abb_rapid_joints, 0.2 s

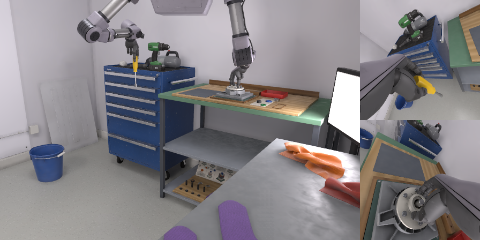R joints -10 13 107 31 -63 -31, 408 -281 938, 0 0 -100, 85 52 0, 45, tips 15 19 124, 23 78 125, 5 79 125, -12 41 57, -27 38 52. L joints -36 41 139 7 -67 44, 320 360 1087, 0 0 -100, -99 -17 0, 21, tips 14 -28 124, 22 -64 125, 5 -64 125, -12 -43 56, -28 -40 51. Torso joints 663. Base. Camera -1451 -266 1243, 94 17 -29, 19 -98 1
T_ROB_R: MoveAbsJ [-10.2,13.3,106.6,31.3,-63.4,-31.1], vmax, fine, tool0;
T_ROB_R: g_MoveTo 44.7;
T_ROB_R: Set_thumb [14.7,18.6,124.4];
T_ROB_R: Set_index [23.3,78.0,125.2];
T_ROB_R: Set_middle [5.0,78.6,125.0];
T_ROB_R: Set_ring [-11.6,41.0,56.8];
T_ROB_R: Set_little [-27.3,38.3,52.4];
T_ROB_L: MoveAbsJ [-36.0,40.8,139.4,7.4,-66.6,43.9], vmax, fine, tool0;
T_ROB_L: g_MoveTo 21.0;
T_ROB_L: Set_thumb [14.4,-27.8,124.3];
T_ROB_L: Set_index [21.9,-63.5,125.1];
T_ROB_L: Set_middle [5.0,-64.2,125.1];
T_ROB_L: Set_ring [-11.7,-42.5,55.6];
T_ROB_L: Set_little [-27.7,-40.1,51.0];
Set_torso [662.7];
Set_base [0.0,0.0,0.0];

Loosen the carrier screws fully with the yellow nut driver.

T_ROB_R: MoveAbsJ [-10.3,13.6,107.7,31.3,-64.1,-30.5], vmax, fine, tool0;
T_ROB_R: g_MoveTo 29.9;
T_ROB_R: Set_thumb [19.1,58.3,110.3];
T_ROB_R: Set_index [21.3,56.3,120.3];
T_ROB_R: Set_middle [5.0,56.7,118.0];
T_ROB_R: Set_ring [-11.4,41.0,56.5];
T_ROB_R: Set_little [-27.2,38.8,51.9];
T_ROB_L: g_MoveTo 6.1;
T_ROB_L: Set_thumb [19.9,-66.7,107.4];
T_ROB_L: Set_index [20.0,-41.7,116.1];
T_ROB_L: Set_middle [5.0,-45.8,116.3];
T_ROB_L: Set_ring [-11.6,-42.6,55.5];
T_ROB_L: Set_little [-27.5,-40.1,50.9];
